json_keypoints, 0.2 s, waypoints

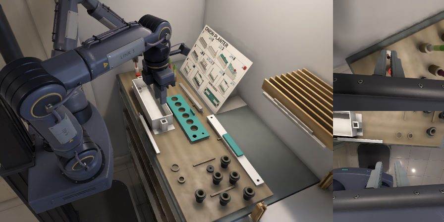R 351 -190 352, 7 1 -100, 15 -99 0, 22. L 445 457 95, 20 35 -91, 87 -50 0, 7. Base. Camera 144 -745 854, 28 67 -69, 93 -38 0
{"right": {"points": [343.2, -190.6, 471.7, 348.2, -168.7, 352.0, 354.4, -210.5, 352.1]}, "left": {"points": [420.4, 415.0, 205.3, 456.7, 450.0, 95.5, 432.9, 463.8, 95.5]}, "base": [0.0, 0.0, 0.000]}

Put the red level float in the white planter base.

{"right": {"points": [343.5, -190.8, 471.7, 348.4, -168.8, 351.9, 354.6, -210.7, 352.0]}, "left": {"points": [420.3, 414.9, 205.3, 453.5, 451.9, 95.6, 436.2, 461.9, 95.5]}, "base": [0.2, 0.2, 0.000]}
